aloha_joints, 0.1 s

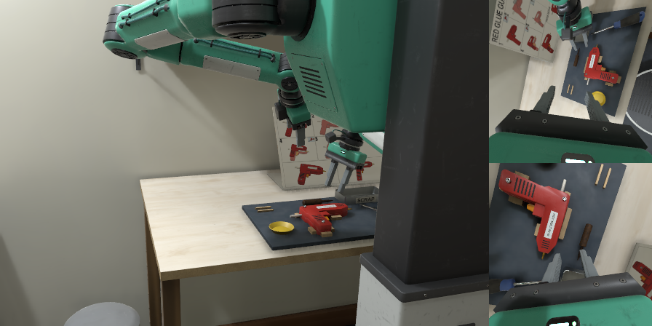R joints 14 5 -9 91 23 -99 73, 555 -172 85, 4 28 -96, 87 46 17, 38. L joints 81 27 -109 130 32 -73 25, 454 3 280, 51 -29 -81, -86 -7 -51, 60. Torso joints 817. Base. Camera -686 461 562, 92 -26 -29, -27 -96 1
[1.410, 0.470, -1.897, 2.268, 0.556, -1.276, 0.442, 0.55, 0.240, 0.093, -0.150, 1.596, 0.407, -1.723, 1.275, 0.34, 0.817, 0.000, 0.000, 0.000]

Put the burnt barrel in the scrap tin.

[1.410, 0.470, -1.897, 2.268, 0.556, -1.276, 0.442, 0.55, 0.273, 0.038, -0.103, 1.544, 0.396, -1.738, 1.385, 0.34, 0.817, 0.000, 0.000, 0.000]
